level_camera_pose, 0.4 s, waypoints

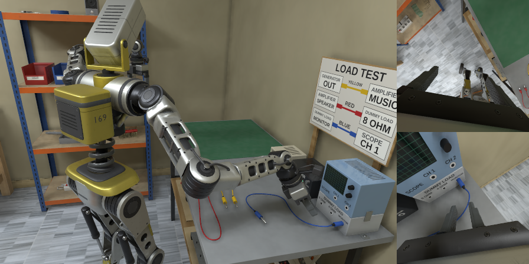R 391 548 713, 60 79 -9, -14 0 -99, 28. L -304 308 1366, 0 100 0, 81 0 -59, 110. Base. Camera 630, 1 37 93, 100 -3 0
R598637428560579491486500401028 L424577592500600500581500441110 B500500500

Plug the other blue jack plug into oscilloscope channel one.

R579636436550579464442500418028
